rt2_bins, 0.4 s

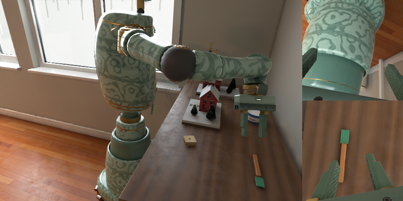R 487 -461 976, 0 -43 -90, -100 -4 2, 43. L 45 292 626, -1 -58 -82, 100 0 -1, 110. Base. Camera 203 -1008 1323, -7 91 -41, 100 9 1

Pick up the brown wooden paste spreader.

0 149 115 86 119 126 79 155 128 128 128 128 128 128 0 128 128 128
